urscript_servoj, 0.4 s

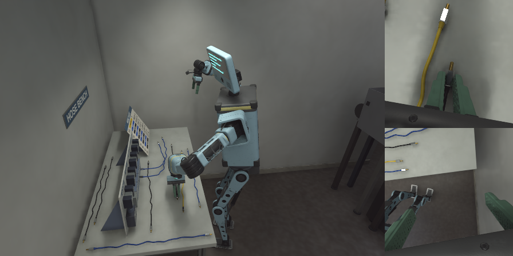R joints 140 73 -98 115 -69 104 -161, 356 -364 429, 14 7 -99, 44 -90 0, 110. L joints 78 62 -107 113 -121 92 -9, 301 416 17, -18 47 -86, 94 35 0, 14. Torso joints 508. Base. Camera -14 1429 1085, 19 -85 -49, -98 -22 1
servoj([2.4393, 1.2712, -1.7072, 2.0060, -1.1997, 1.8109, -2.8124]) # right
rq_move(0) # right
servoj([1.3651, 1.0770, -1.8724, 1.9685, -2.1167, 1.5986, -0.1569]) # left
rq_move(224) # left
set_torso([0.508])
set_base([0.000, 0.000, 0.0000])

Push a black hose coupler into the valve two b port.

servoj([2.4390, 1.2715, -1.7075, 2.0054, -1.2004, 1.8108, -2.8134]) # right
servoj([1.4131, 1.0543, -1.8657, 2.0180, -2.1354, 1.6476, -0.2404]) # left
rq_move(255) # left
